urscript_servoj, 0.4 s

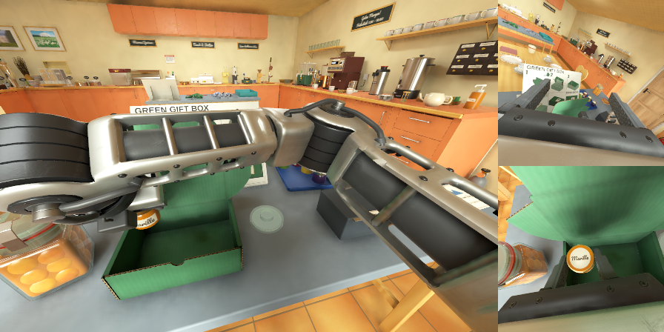R joints 102 -5 -83 100 -117 98 94, 405 125 960, 63 9 -77, 14 -99 0, 46. L joints 72 45 6 128 -97 91 40, 365 211 1245, 78 -62 -7, -59 -77 24, 110. Torso joints 283. Base. Head -12 29. Camera 129 -19 1183, 85 -19 -49, -21 -98 0
servoj([1.7732, -0.0939, -1.4504, 1.7511, -2.0477, 1.7157, 1.6473]) # right
rq_move(147) # right
servoj([1.2637, 0.7790, 0.1112, 2.2294, -1.6968, 1.5908, 0.6963]) # left
rq_move(0) # left
set_torso([0.283])
set_base([0.000, 0.000, 0.0000])
set_head([-0.2142, 0.5095])

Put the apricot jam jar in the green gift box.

servoj([1.7593, -0.0942, -1.4713, 1.7173, -2.0659, 1.6943, 1.6359]) # right
rq_move(170) # right
servoj([1.2619, 0.7779, 0.1114, 2.2284, -1.6972, 1.5899, 0.6945]) # left
set_base([0.000, 0.000, 0.0002])
